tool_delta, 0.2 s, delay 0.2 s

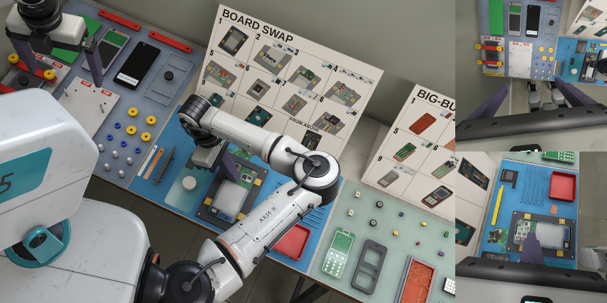R 94 1148 479, 39 91 -18, -42 0 -91, 0. L -274 863 578, 0 100 0, 98 0 -20, 128. Base. Camera 2031, 6 90 43, 100 -7 0

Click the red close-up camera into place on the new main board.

R500500499500500500501 L500500500 B500500500
